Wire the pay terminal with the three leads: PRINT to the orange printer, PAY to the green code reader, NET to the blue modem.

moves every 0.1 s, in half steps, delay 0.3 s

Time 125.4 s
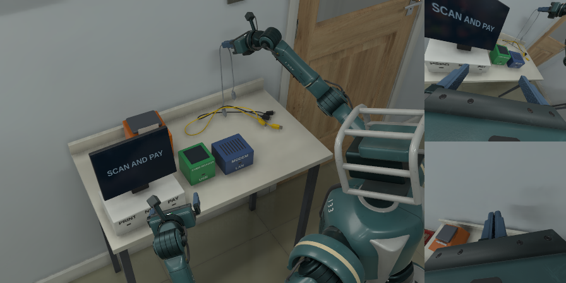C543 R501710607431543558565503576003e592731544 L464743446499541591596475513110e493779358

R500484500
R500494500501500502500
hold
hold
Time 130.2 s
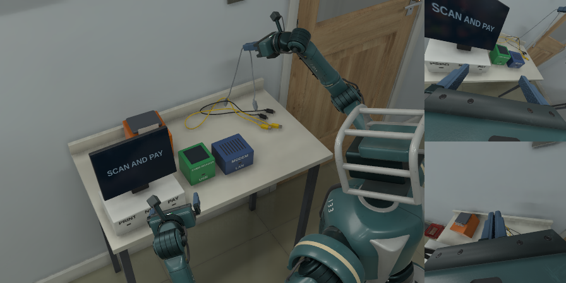C543 R519700580429543556563503577003e606735551 L464743446499541591596475513110e493779358

hold
hold
hold
hold
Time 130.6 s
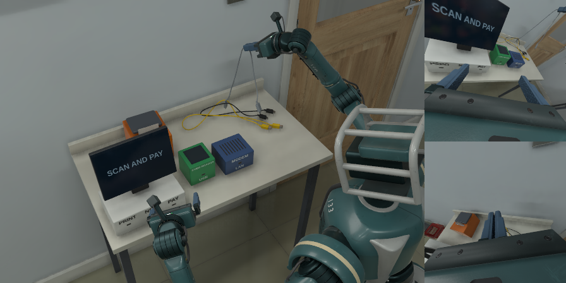C543 R519700580429543556563503578003e606734551 L464743446499541591596475513110e493779358

hold
hold
hold
hold
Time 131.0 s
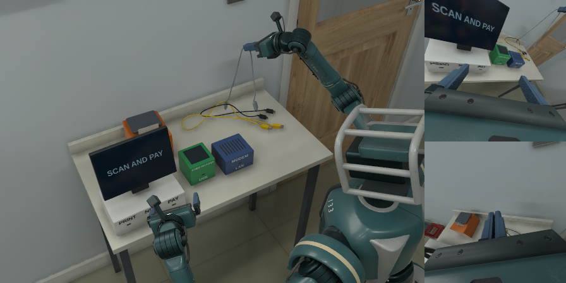C543 R519700580429543556563503578003e606734551 L464743446499541591596475513110e493779358

hold
hold
hold
R495504508
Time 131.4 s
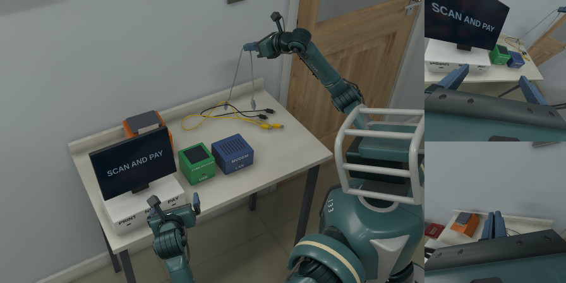C543 R519700580429543556563503578003e606734551 L464743446499541591596475513110e493779358

R488508519
R476512534
R469516548
R464522554
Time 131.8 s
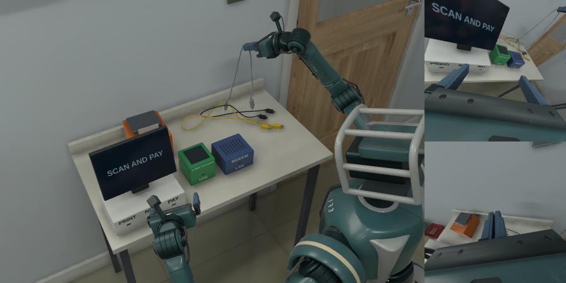C543 R518701582429543556563503578003e606735551 L464743446499541591596475513110e493779358

R463528556
R466532553
R472532546
R480524533
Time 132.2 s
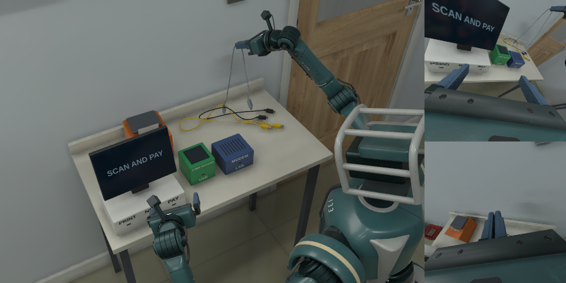C543 R510706593429543556563503578003e601735549 L464743446499541591596475513110e493779358

R486516520
R493508509
hold
hold
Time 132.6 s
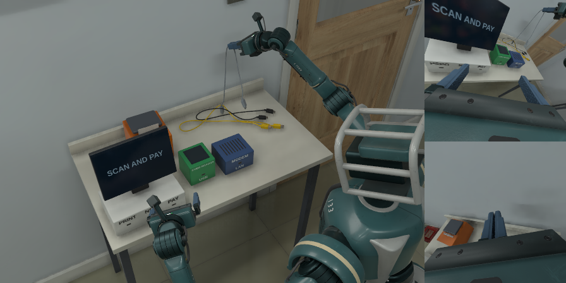C543 R506711600429543556563503578003e598736548 L464743446499541591596475513110e493779358

hold
hold
hold
hold
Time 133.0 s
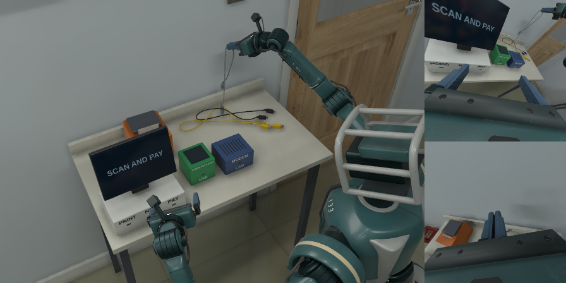C543 R505712600429543556563503578003e598736548 L464743446499541591596475513110e493779358

hold
hold
hold
hold
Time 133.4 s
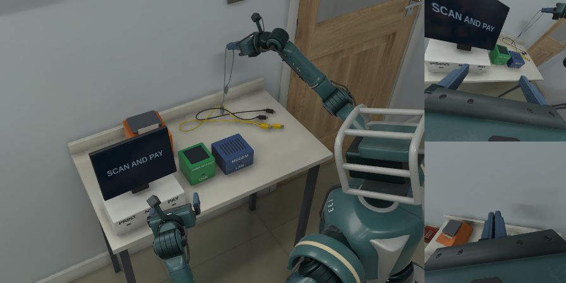C543 R505712600429543556563503578003e598736548 L464743446499541591596475513110e493779358

hold
hold
R498508505
R495518510
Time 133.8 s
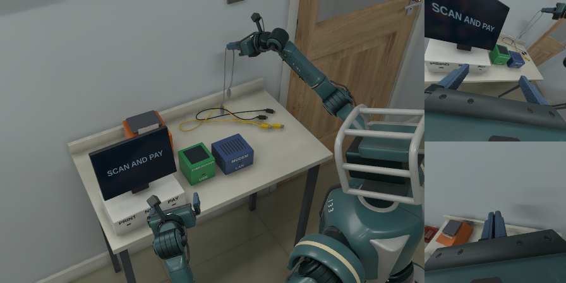C543 R505712600429543556563503578003e598736548 L464743446499541591596475513110e493779358

R491532516
R487540524
R484546532
R480548533
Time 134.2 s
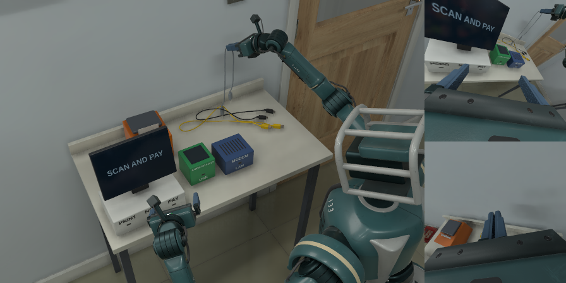C543 R504715602429543556563503578003e598738548 L464743446499541591596475513110e493779358

R480544533
R484540532
R489530523
R493518515
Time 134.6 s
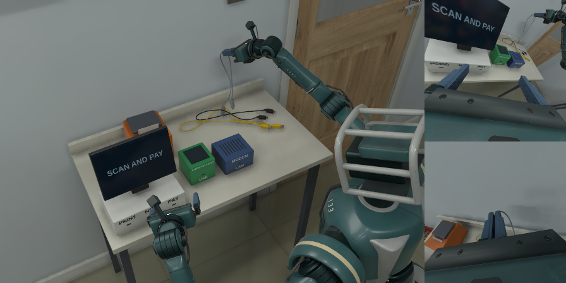C543 R500725609429543556563503578003e596740547 L464743446499541591596475513110e493779358

R496508508
hold
hold
hold
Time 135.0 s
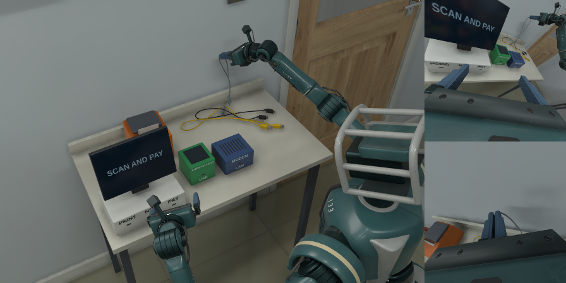C543 R499730613429543556563503578003e594741546 L464743446499541591596475513110e493779358

hold
hold
hold
hold
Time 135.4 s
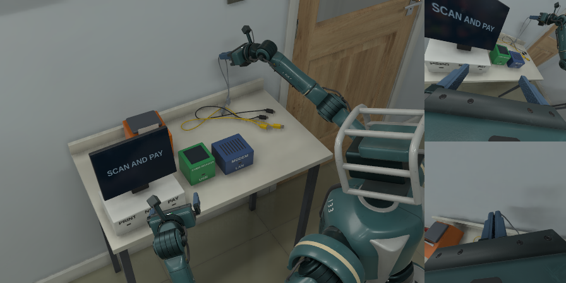C543 R499730613429543556563503578003e594741546 L464743446499541591596475513110e493779358

hold
hold
hold
hold
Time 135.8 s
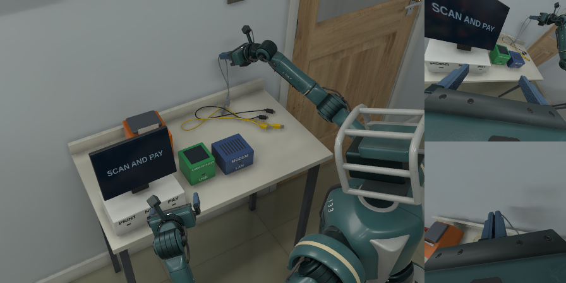C543 R499730613429543556563503578003e594741546 L464743446499541591596475513110e493779358

hold
R511500507
R525502514
R546504528
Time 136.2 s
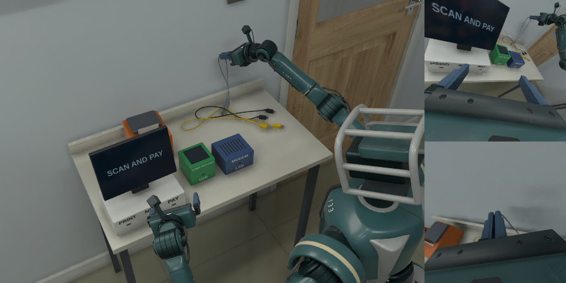C543 R499730613429543556563503578003e594741546 L464743446499541591596475513110e493779358

R563506537
R571508542500502500500
R573512541e544520516
R573522541
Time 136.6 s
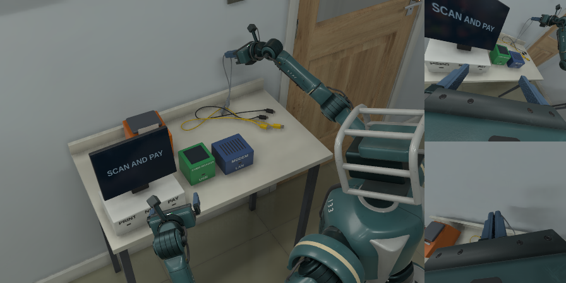C543 R508730618429543556563503578003e601743549 L464743446499541591596475513110e493779358

R570532540
R570538538
R567542537
R567546537499502498500
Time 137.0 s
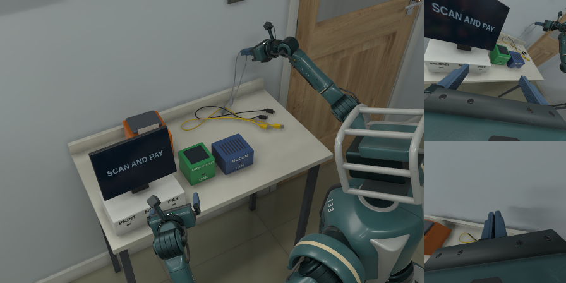C543 R523735627430543557564503577003e611748553 L464743446499541591596475513110e493778358

R564550536
R561554533
R559558533
R559558532
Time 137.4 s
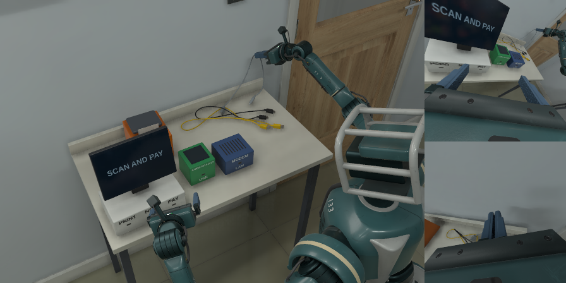C543 R538745635430543557564503576003e622753554 L464743446499541591596475513110e493778358

R559556533500502500500
R562544535
R567534537
R569524536
